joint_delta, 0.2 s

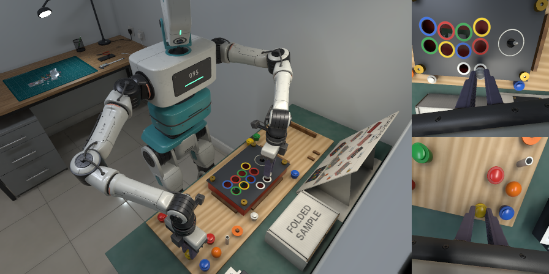R joints 69 58 -76 83 -100 85 -70, 499 -391 850, 0 0 -100, 100 8 0, 23. L joints 97 8 -106 70 -78 78 -109, 522 19 917, -1 0 -100, -20 98 0, 18. Torso joints 377. Base. Camera 813 -588 1681, -54 51 -67, 72 70 -4

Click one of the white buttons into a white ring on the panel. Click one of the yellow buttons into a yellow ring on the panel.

R500500500499500500500477 L499499499497497498499483 B500500500
